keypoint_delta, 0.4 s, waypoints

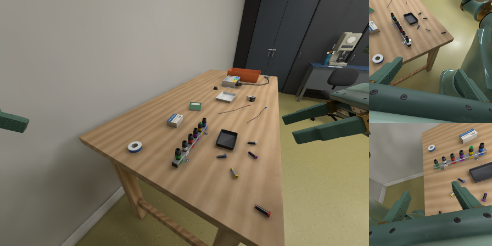R 214 145 209, -78 58 25, 43 20 88, 85. L -211 102 92, 71 64 29, 33 6 -94, 110. Camera 1185, 0 55 84, 100 0 0

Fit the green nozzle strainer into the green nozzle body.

R448553604513515518515520480 L500500500
